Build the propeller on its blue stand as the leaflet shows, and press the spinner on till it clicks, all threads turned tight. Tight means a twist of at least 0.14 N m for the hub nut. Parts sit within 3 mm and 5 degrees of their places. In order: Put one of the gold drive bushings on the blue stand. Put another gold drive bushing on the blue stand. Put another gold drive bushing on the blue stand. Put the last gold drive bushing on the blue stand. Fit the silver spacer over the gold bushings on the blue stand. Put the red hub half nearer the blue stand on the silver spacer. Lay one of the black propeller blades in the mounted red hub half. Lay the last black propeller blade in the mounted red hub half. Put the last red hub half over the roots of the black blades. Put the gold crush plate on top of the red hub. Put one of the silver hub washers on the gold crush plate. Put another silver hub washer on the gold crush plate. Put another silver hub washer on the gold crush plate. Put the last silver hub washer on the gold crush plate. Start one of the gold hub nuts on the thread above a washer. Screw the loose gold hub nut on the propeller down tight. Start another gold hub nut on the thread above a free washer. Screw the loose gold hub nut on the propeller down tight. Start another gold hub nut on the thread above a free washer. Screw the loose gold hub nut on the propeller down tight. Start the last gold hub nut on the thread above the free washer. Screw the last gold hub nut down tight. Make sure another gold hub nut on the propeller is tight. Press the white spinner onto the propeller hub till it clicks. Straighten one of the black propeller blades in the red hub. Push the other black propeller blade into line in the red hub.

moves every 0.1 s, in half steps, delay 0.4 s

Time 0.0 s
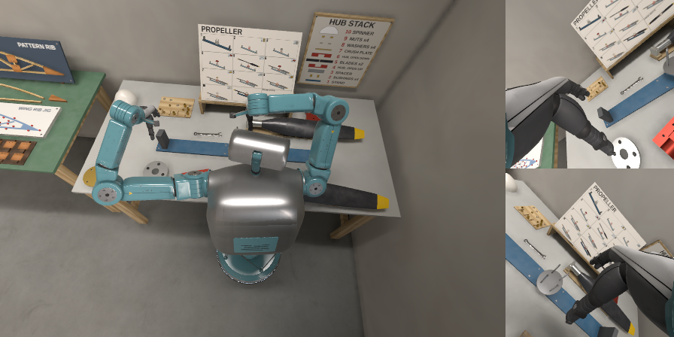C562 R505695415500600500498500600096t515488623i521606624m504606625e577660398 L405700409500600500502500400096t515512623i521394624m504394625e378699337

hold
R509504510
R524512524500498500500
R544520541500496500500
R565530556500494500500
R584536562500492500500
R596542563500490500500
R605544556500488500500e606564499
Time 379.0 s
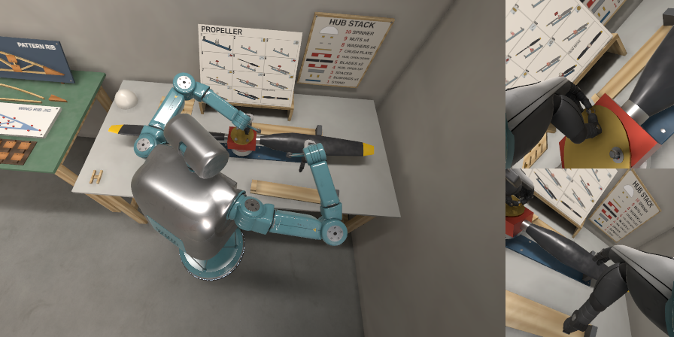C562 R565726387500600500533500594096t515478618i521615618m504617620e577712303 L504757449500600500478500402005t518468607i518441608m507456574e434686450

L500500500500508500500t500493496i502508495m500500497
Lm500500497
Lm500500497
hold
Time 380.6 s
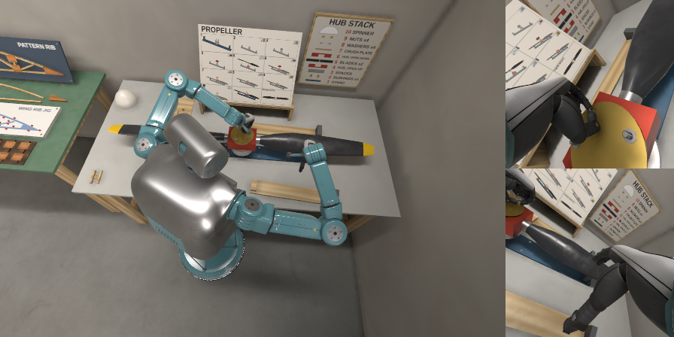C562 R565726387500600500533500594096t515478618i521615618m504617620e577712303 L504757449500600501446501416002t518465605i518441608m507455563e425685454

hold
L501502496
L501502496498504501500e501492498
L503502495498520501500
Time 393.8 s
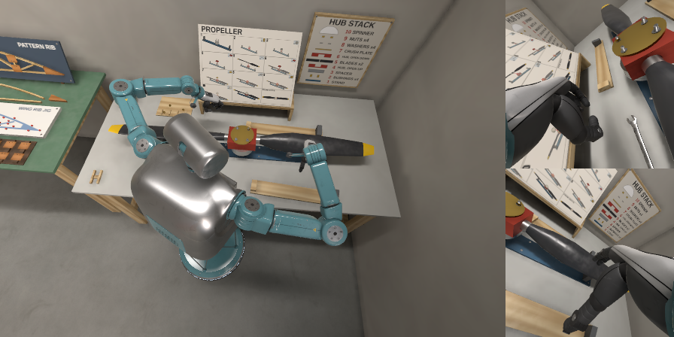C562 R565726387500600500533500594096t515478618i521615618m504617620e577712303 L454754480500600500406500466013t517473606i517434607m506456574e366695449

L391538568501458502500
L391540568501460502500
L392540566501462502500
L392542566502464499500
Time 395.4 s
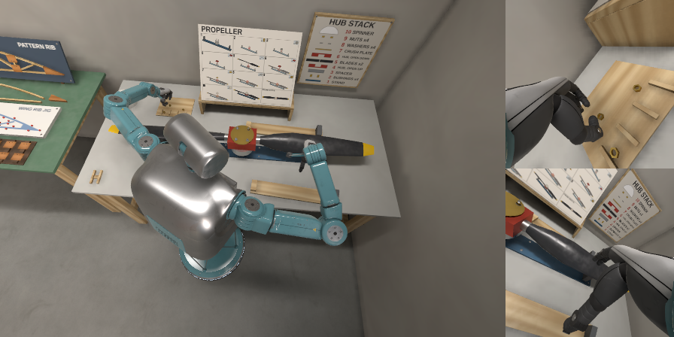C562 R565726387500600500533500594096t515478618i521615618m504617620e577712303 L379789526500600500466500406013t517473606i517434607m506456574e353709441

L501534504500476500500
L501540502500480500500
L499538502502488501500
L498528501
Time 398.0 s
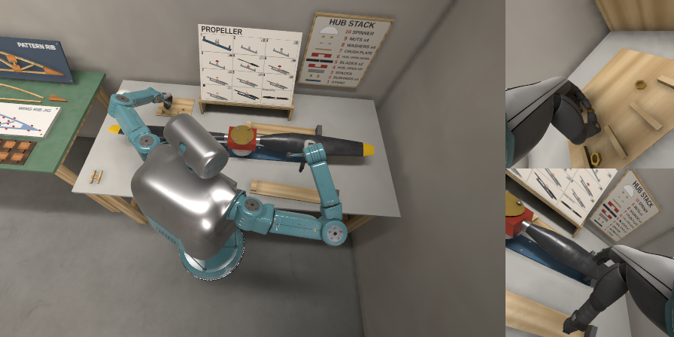C562 R565726387500600500533500594096t515478618i521615618m504617620e577712303 L379798527500600501484501401002t518466606i518442607m507456571e357712444

L497498497m500500497
L497488497
L500470500
L502452501i501507496m500499498
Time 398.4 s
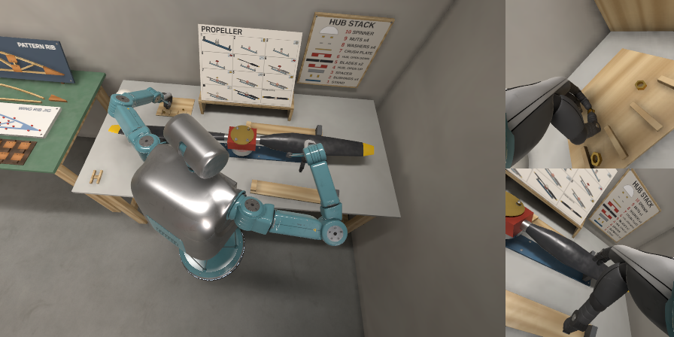C562 R565726387500600500533500594096t515478618i521615618m504617620e577712303 L379798527500600501484501401002t518466606i518442607m507456568e357711444

L510432499500498500500
L520418498500496500500
L543414496500494500500
L562418492498492501500
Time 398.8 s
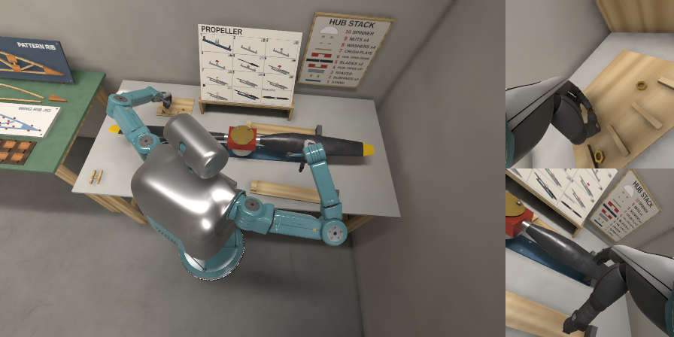C562 R565726387500600500533500594096t515478618i521615618m504617620e577712303 L378795526500600500484500401002t518466606i518442608m507456564e356710443

L577428485498492501500
L587440478500490500500
L594450472500488500500
L595456467500488500500
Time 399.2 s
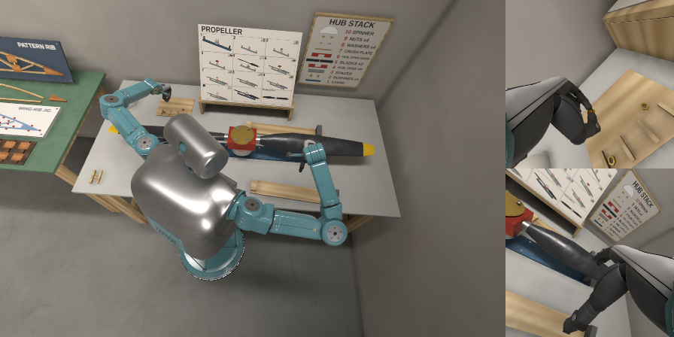C562 R565726387500600500533500594096t515478618i521615618m504617620e577712303 L383779526500600501486501401002t518466606i518442608m507455563e351707439

L595464461498488501500
L595470455498488501500e538480528
L593474449500488500500e545478530
L592478445500486500500e549480529
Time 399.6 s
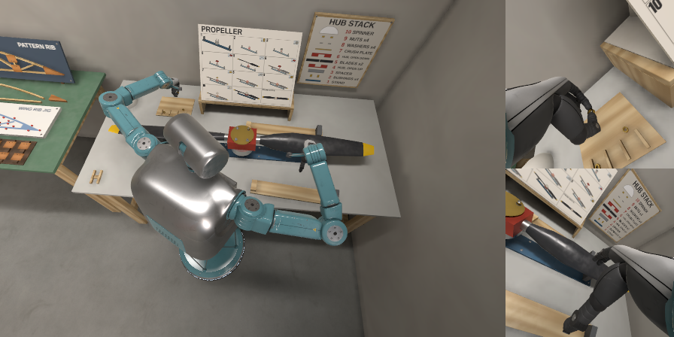C562 R565726387500600500533500594096t515478618i521615618m504617620e577712303 L399766522499600501493501400002t518466606i518442608m507455563e354705441

L588482440498486499500e550482529
L587484436498486499500e561480530
L584484433500486500500e565484528
L583486429500486500500e573480526
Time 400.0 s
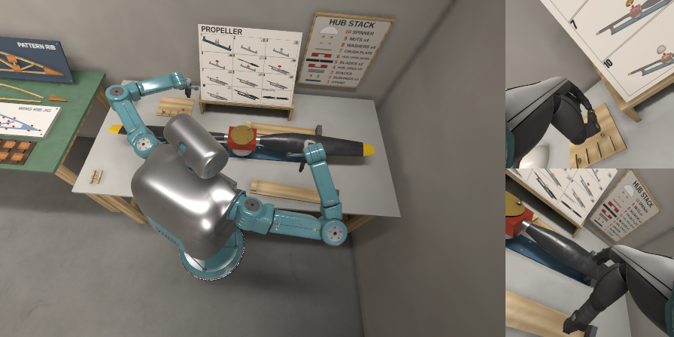C562 R565726387500600500533500594096t515478618i521615618m504617620e577712303 L422758512499600501504501400002t518466606i518442608m507455563e361701447

L578490426498486501500
L575490423498486501500
L572492420498486501500
L571492418500486500500e589484511
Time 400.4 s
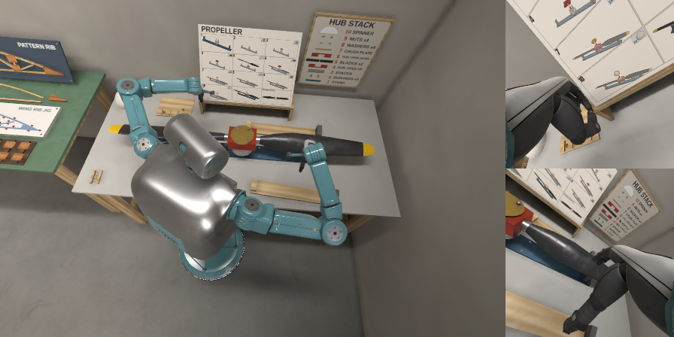C562 R565726387500600500533500594096t515478618i521615618m504617620e577712303 L441754499500600501514501401002t518466606i518442608m507455563e374697453

L568492415500488500500e593484505
L565492411500488500500e595474496
L563494410498488501500e598456485
Re499494496 L560492409498488501500e600440472
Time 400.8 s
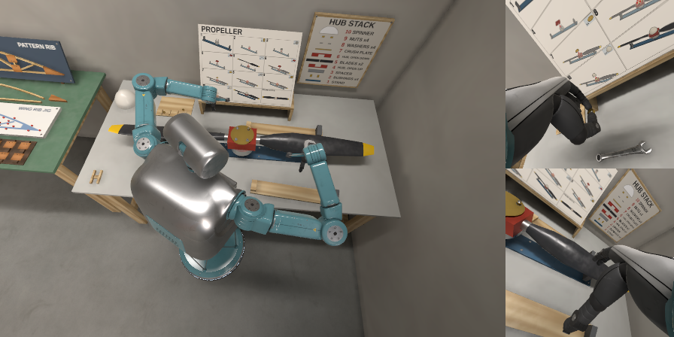C562 R565726387500600500533500594096t515478618i521615618m504617620e577712303 L457752482500600500525500403002t518466606i518442608m507455563e391694458

L555496406498490501500e599438460
L551496407500492500500e593452455
L546496409500492500500e586462451
L540496413498492499500e575468450
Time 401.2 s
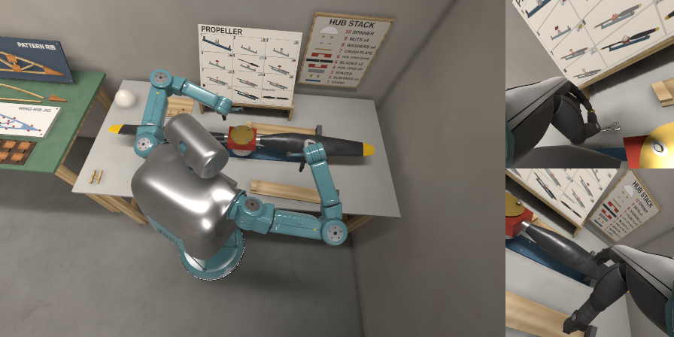C562 R565725387500600500533500594096t515478618i521615618m504617620e577712303 L472750463500600500534500406002t518466606i518442608m507455563e412687457

L531498428e555480460
L520498450498498501500
L509500474500498500500
hold
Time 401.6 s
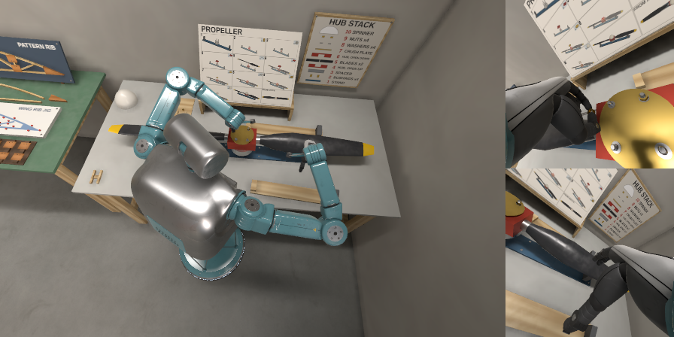C562 R565726387500600500533500594096t515478618i521615618m504617620e577712303 L483749443499600501540501408002t518466606i518442608m507455563e432677448

L500500500
hold
hold
hold
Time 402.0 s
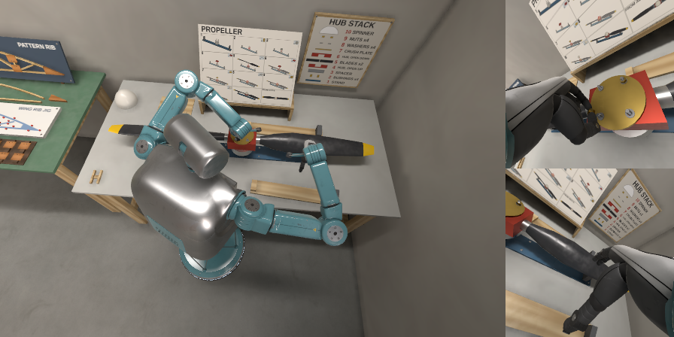C562 R565726387500600500533500594096t515478618i521615618m504617620e577712303 L488749431499600500543500410002t518466606i518442608m507455563e441674441

L501506502
L499514504
L499518502
L500518500
L500512500
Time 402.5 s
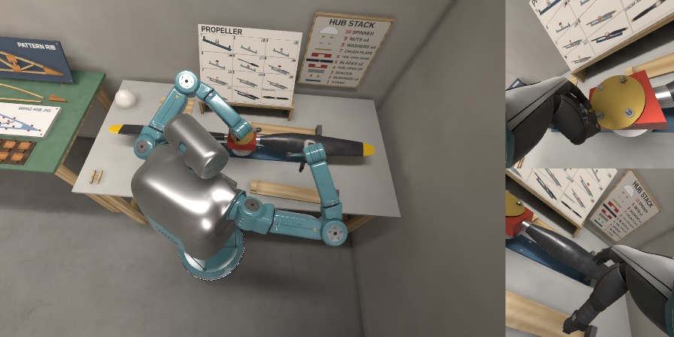C562 R565726387500600500533500594096t515478618i521615618m504617620e577712303 L488749431500600500543500410002t518466606i518442608m507455563e441674442

L501508502
hold
L498502501
L499502498
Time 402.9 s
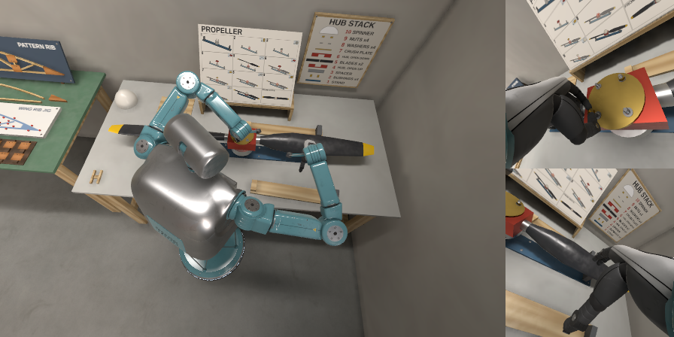C562 R565726387500600500533500594096t515478618i521615618m504617620e577712303 L488752432500600500543500410002t518466606i518442608m507455563e442676442

L501502496
L501502498
L502502499
L502502501
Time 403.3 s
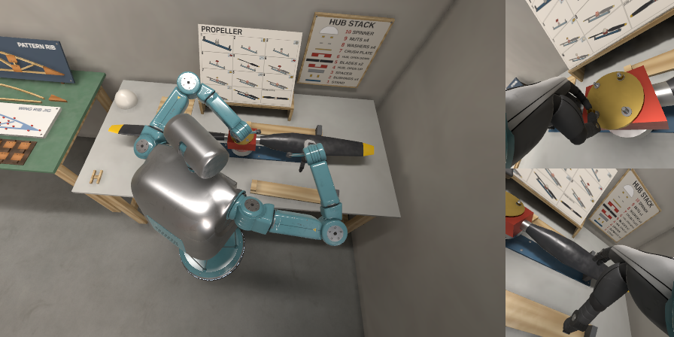C562 R565726387500600500533500594096t515478618i521615618m504617620e577712303 L487753432500600500543500410002t518466606i518442608m507455563e442677442

L501502502
L501502502
L498504501
L500508500
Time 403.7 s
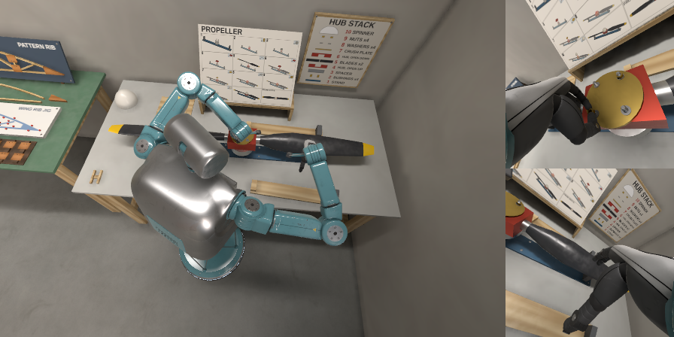C562 R565726387500600500533500594096t515478618i521615618m504617620e577712303 L488754432500600500543500410002t518466606i518442608m507455563e443677442

L500510500
hold
hold
L500502500498512501500t500493497i502508495
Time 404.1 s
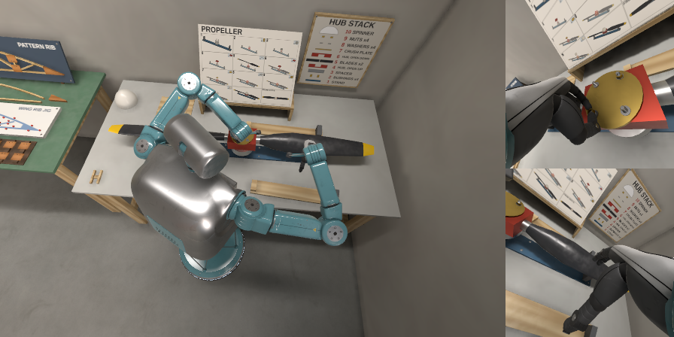C562 R565726387500600500533500594096t515478618i521615618m504617620e577712303 L488754432500600500543500410002t518466606i518442608m507455563e443677442

L500502500498526501500t500492496i502509494
L501502502500548500500
L502502501500568500500e463484515
L503502503500588500500
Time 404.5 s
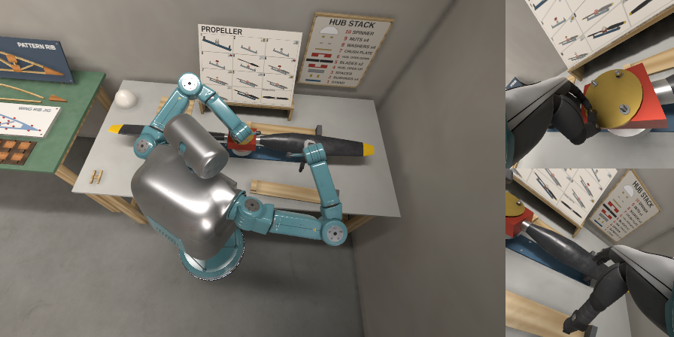C562 R565726387500600500533500594096t515478618i521615618m504617620e577712303 L488755432500600500543500410002t518466606i518442608m507455563e443678442

L503502503500604500500e424490531
L504502501498612501500
L504502501498614501500e394506536
L504502501500614500500
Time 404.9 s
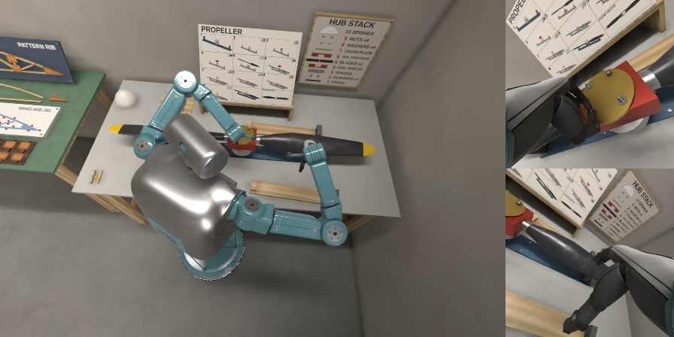C562 R565726387500600500533500594096t515478618i521615618m504617620e577712303 L488755432499600500518500402002t517466606i519442607m507455563e438676445

L504502499500610500500e409508517
L504502499500592500500
L504502499498574501500e467484495
L501502498498566501500e492470486
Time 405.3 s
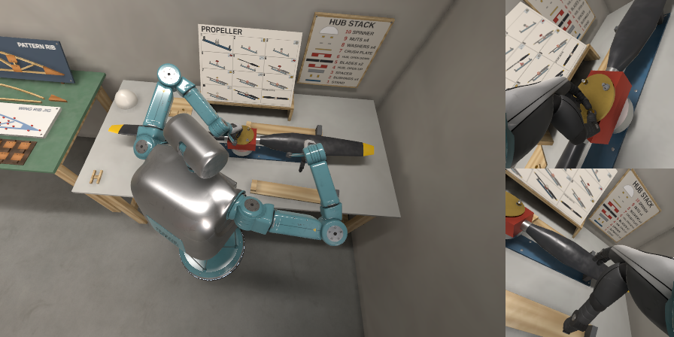C562 R565726387500600500533500594096t515478618i521615618m504617620e577712303 L488756432499600500436499424002t517466606i518442607m507455563e419675452

L501502498498562501500
L504502499500554500500e499504502
L504502499499548498500e484552524
L504502499499548498500e479584534
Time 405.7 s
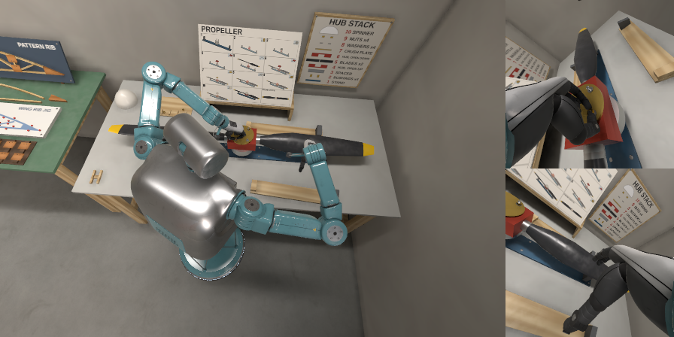C562 R565726387500600500533500594096t515478618i521615618m504617620e577712303 L489756432499600501401499483002t517466606i519442607m507455563e405675453

L503502497500552500500e489592533
L503502497501568502500e508608527
L503502497499586502500
L501502498499600502500
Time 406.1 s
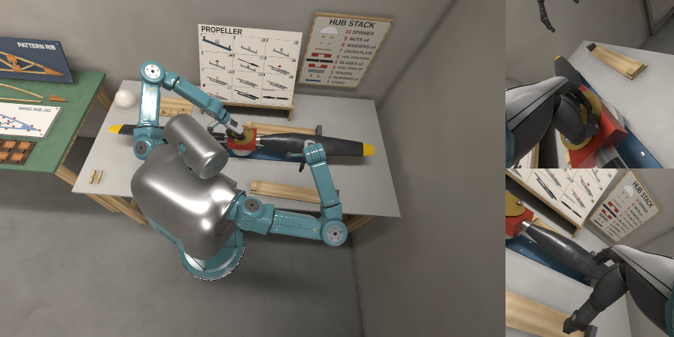C562 R565726387500600500533500594096t515478618i521615618m504617620e577712303 L489756432500600501403500525003t516466606i519443607m507455563e403676454

L501502496498610501500
L501502496498614501500e595526488
L501502496499614502500
L499502496501614502500e602502471
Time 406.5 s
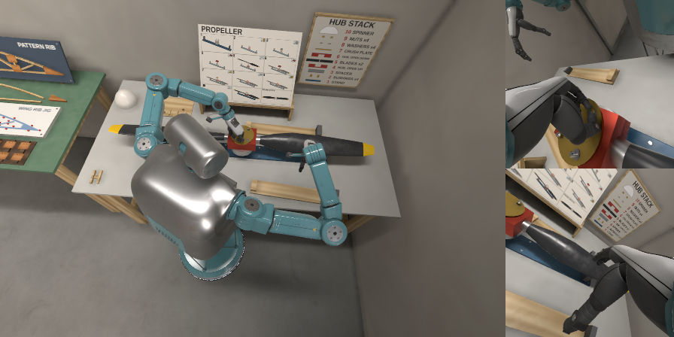C562 R565725387500600500533500594096t515478618i521615618m504617620e577712303 L489756432500600501427499568003t517467606i519443607m507455563e404696459

L499502496501614502500e596492465
L497502497501614502500
L498500499501614502500e576482460
L498500499501614502500e562468463
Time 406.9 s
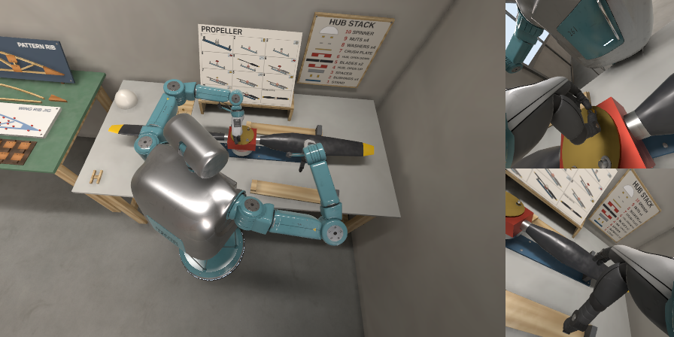C562 R565725387500600500533500594096t515478618i521615618m504617620e577712303 L489756431501600501500499600003t518467606i519443607m507455563e422703457

L498500499502614501500e550456464
L498500501502600501500e535460471
L498500501502576501500
L500500500501546502500
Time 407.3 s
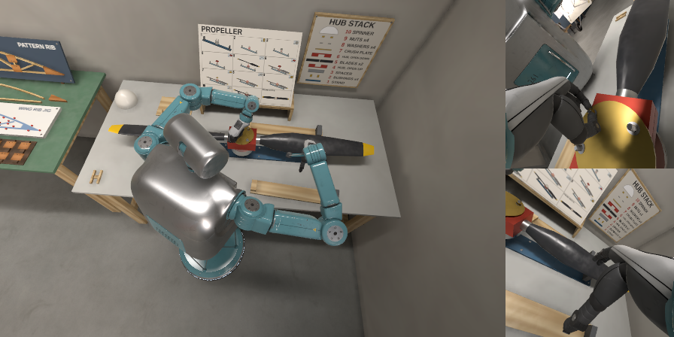C562 R565726387500600500533500594096t515478618i521615618m504617620e577712303 L488756431502600499567499574002t518466606i519443607m507455563e440701450

L500500500501520502500
hold
hold
L501500498t500494497i501506497
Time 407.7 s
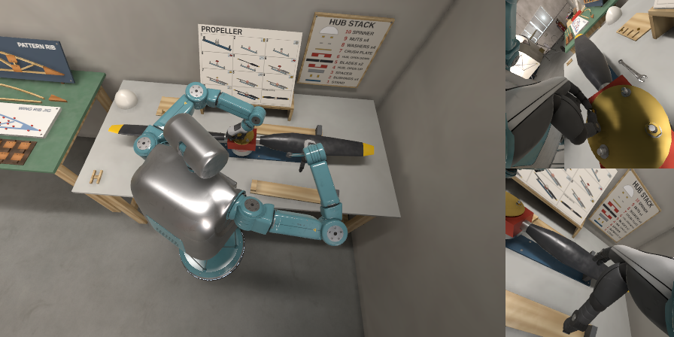C562 R565725387500600500533500594096t515478618i521615618m504617620e577712302 L488756431501600499600499501002t518466606i519443607m507455563e447693445

L501502498500496500500t500498499i500502499
L501502498500492500500t500501500i500499500
L501502498500490500500t500502500i500499500
L501502498500486500500t500503501i500498500
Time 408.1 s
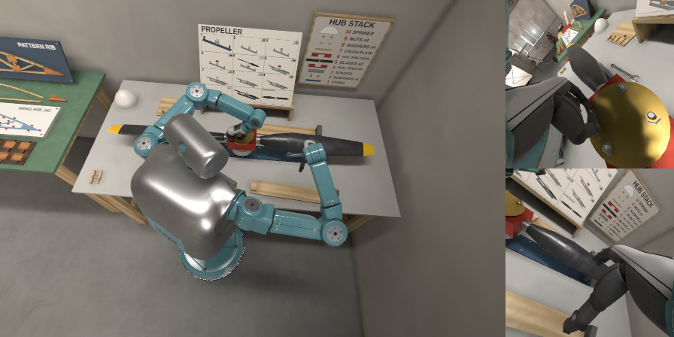C562 R565726387500600500533500594096t515478618i521615618m504617620e577712302 L488756431500600499600500492002t518466606i519443607m507455563e447693444

L500500500500476500500t500503501i500498500
L500500500500454500500t500502500e493502506
L502500499500434500500t500500499i500498500m500501502
L502500501500412500500m500501505
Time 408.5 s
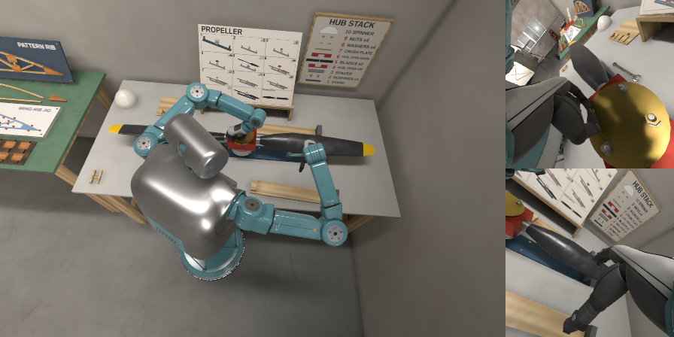C562 R565726387500600500533500594096t515478618i521615618m504617620e577712302 L488756431500600499600500496003t518467606i518442607m507455563e447694444

L502500501500396500500i500498501m500502507e460508527
L501500502500390500500m500501507
L502498501500388500500i499499500m500500506e429498536
L502500501498388501500
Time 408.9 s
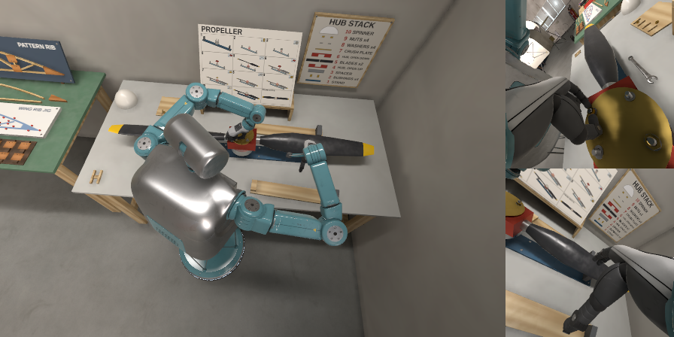C562 R565726387500600500533500594096t515478618i521615618m504617620e577712303 L488756431501600500598500522008t518470607i518439607m507455563e446695446

L501500504500388500500e412492533
L499500504499388498500e404482527
L499498502499388498500
L499500502499388498500e406460507
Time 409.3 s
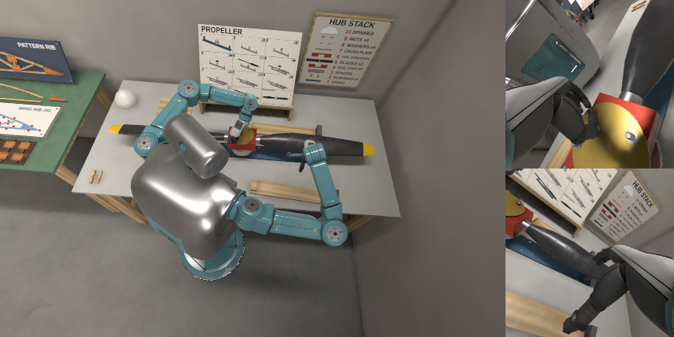C562 R565726387500600500533500594096t515478618i521615618m504617620e577712302 L489756431500600501546499589007t518469606i518437608m507457572e435696452

L499500502499390498500
L498498501499400498500e453428483
L499500498501412498500m500500501
L500500500501428498500t500500501e523380445
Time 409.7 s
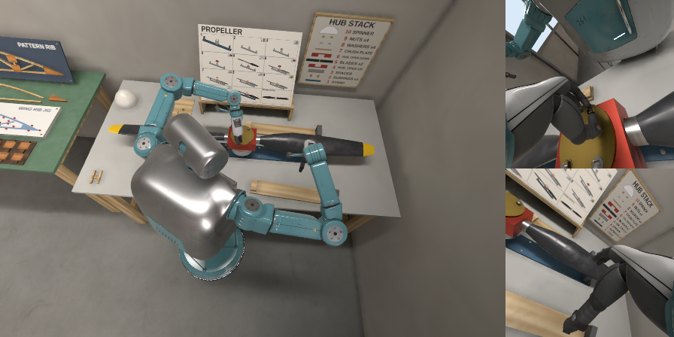C562 R565726387500600500533500594096t515478618i521615618m504617620e577712302 L489756432499600501465499594007t518469606i518437607m507457573e415693458

L499498498499452498500
L501498502500468500500e533434457
L499500502500476500500t499500500e526458467
L496500501498480501500t499499500e516474478
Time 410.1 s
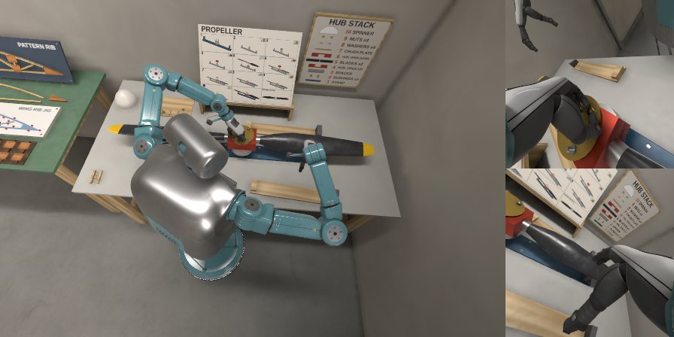C562 R565726387500600500533500594096t515478618i521615618m504617620e577712303 L489757432499600501410499544007t518469606i518437607m507457573e405677454

L499500498498480501500
L501500498500478500500
L500500500500476500500
L499500502500478500500
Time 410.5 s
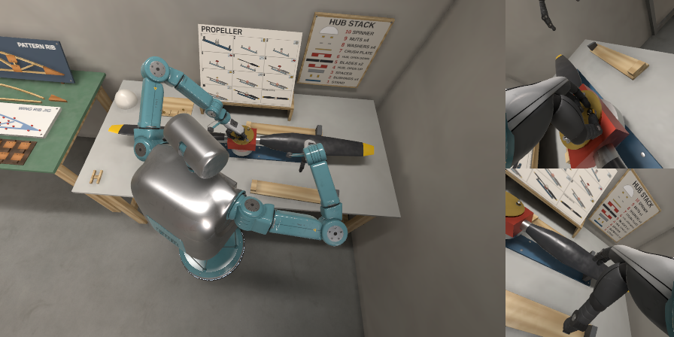C562 R565726387500600500533500594096t515478618i521615618m504617620e577712303 L489756432500600501401500517008t518470607i518437607m507457574e412661444

L501498502500478500500
L502498499500474500500
L498502501500448500500
L498502501500414500500e530524510
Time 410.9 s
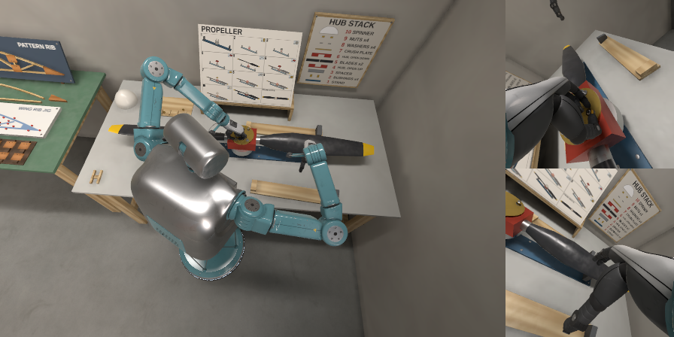C562 R565726387500600500533500594096t515478618i521615618m504617620e577712302 L488756432499600500400499501007t517469607i518437607m507457574e410663447

L498498501502394499500
L499498498502388499500e592492479
L499500498502388499500t501500499
L498502499501388502500
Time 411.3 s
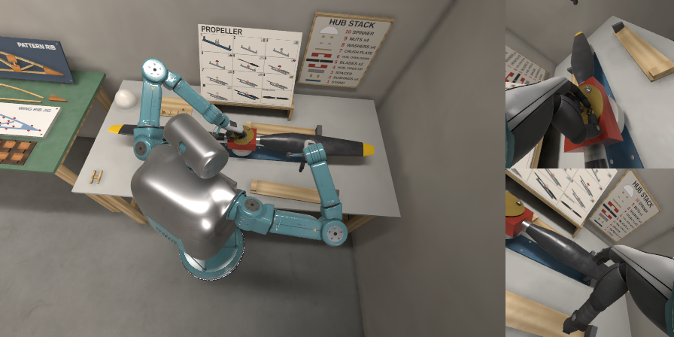C562 R565726387500600500533500594096t515478618i521615618m504617620e577712302 L488756432499600500403499476007t517469607i518437607m507457574e408669450

L498502499501388502500e587536482
L497500497501388502500
L496502495501406502500
L499502496501430502500
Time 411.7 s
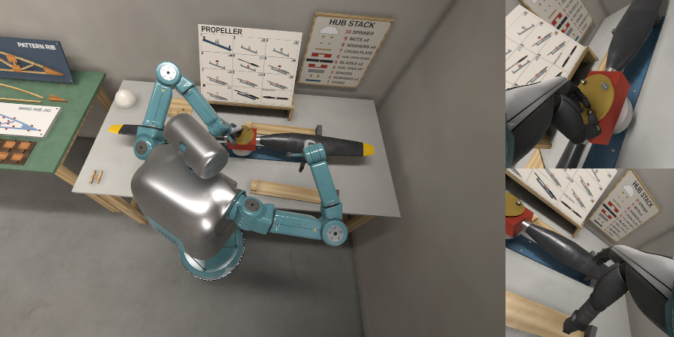C562 R565725387500600500533500594096t515478618i521615618m504617620e577712303 L488756432500600500450500413007t517469607i518437607m507457574e425670447

L501500498500460500500
L499500498500484500500
hold
L500502500
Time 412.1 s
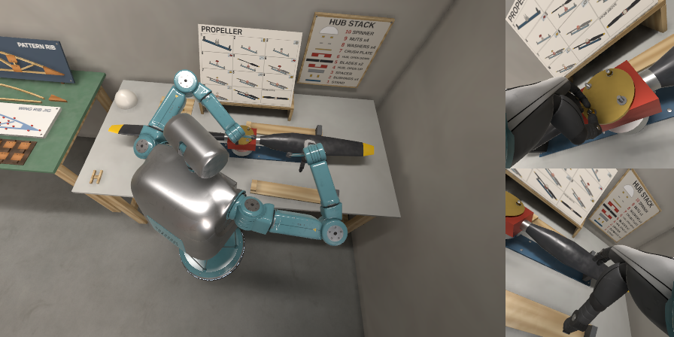C562 R565726387500600500533500594096t515478618i521615618m504617620e577712303 L488756432500600500526500403007t518469606i518437607m507457574e440676443

hold
hold
L500500500498502501500t500496500i501504500
Lt500495500
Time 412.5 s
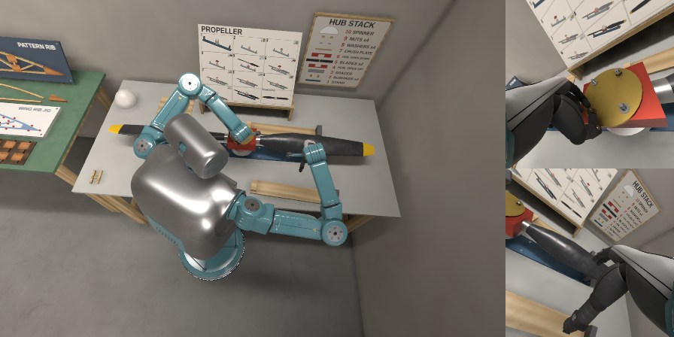C562 R565726387500600500533500594096t515478618i521615618m504617620e577712303 L487756431500600500543500410007t518469606i518437607m507457574e443678442

L501500502500502500500i501504500
L501500502500504500500t500502500i500504500
L500500500500506500500t500501499i500501499
L500500500500510500500t500496498i500504498m500500498
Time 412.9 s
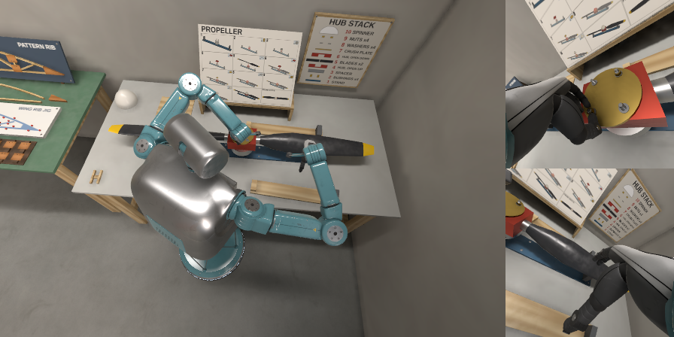C562 R565726387500600500533500594096t515478618i521615618m504617620e577712303 L488756432500600499543500410006t518468606i518438607m507457574e443678442

L500500500500516500500t501492496i501506496m500500497
L500500500500524500500t501492496i501507496m500500497
L501500502500544500500t501492496i502508496m500500497
L501500502500566500500m500500497
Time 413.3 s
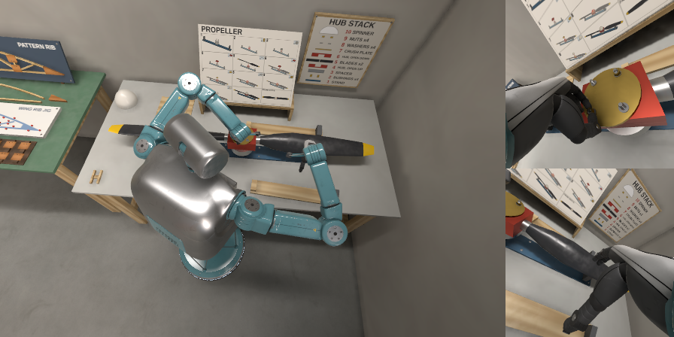C562 R565726387500600500533500594096t515478618i521615618m504617620e577712303 L488756432500600499540499408003t518467606i518441608m507457574e442678443

L501500504500588500500m500500497e440484524
L503500503500604500500m500500497
L503500503500610500500t501492497m500500497e404494535
L502500501500612500500
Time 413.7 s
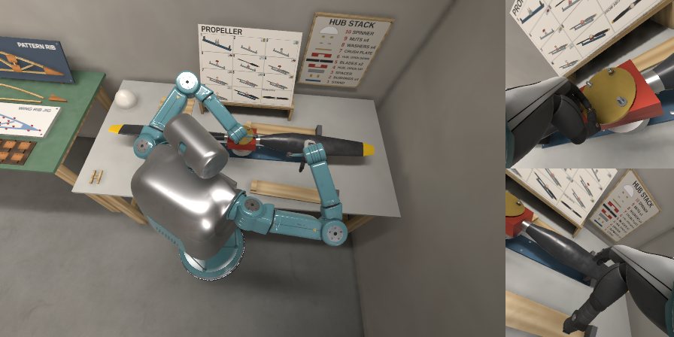C562 R565726387500600500533500594096t515478618i521615618m504617620e577712303 L488756432500600499520499402001t518465605i518442607m507457571e439677444

L504500501500612500500m500500497e395508527
L504500501498608501500
L502500501498590501500e439496504
L502500499499572498500m500499498e470482492
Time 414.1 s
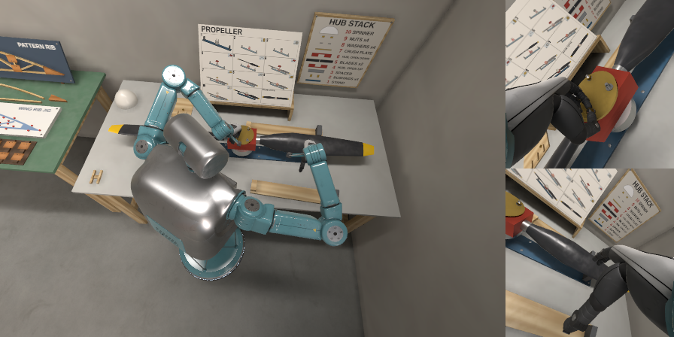C562 R565726387500600500533500594096t515478618i521615618m504617620e577712303 L488756432499600500450499414001t518465605i520443607m507456567e424675450

L501500498498562501500
L502500499498558501500
L504500501499552498500e500498500
L504500499501548498500e485544521
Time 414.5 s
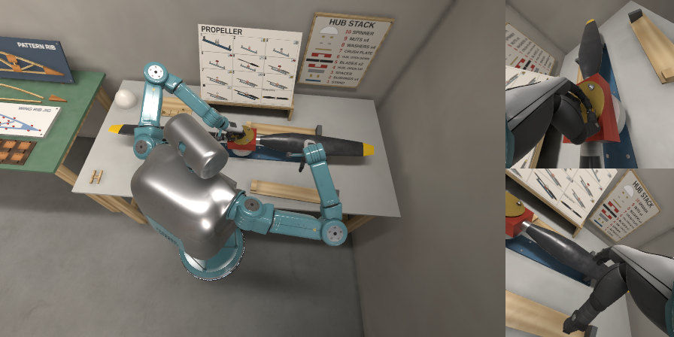C562 R565726387500600500533500594096t515478618i521615618m504617620e577712303 L488756432499600501404499473001t518465606i520443607m507456564e406675454

L504500499500548500500e479578534
L504500499500548500500e485588532
L503500497500560500500e498600528
L503500497501582502500e519600521
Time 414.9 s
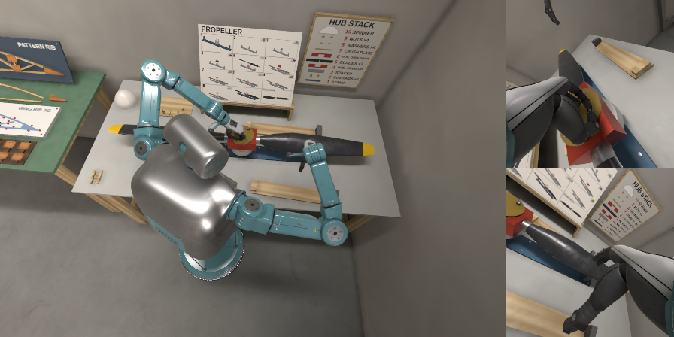C562 R565726387500600500533500594096t515478618i521615618m504617620e577712303 L489756432499600501401499516001t518465606i520443607m507455563e405671452

L501500498501600502500
L501500496500608500500
L501500496498612501500e591530491
L501500496499614502500
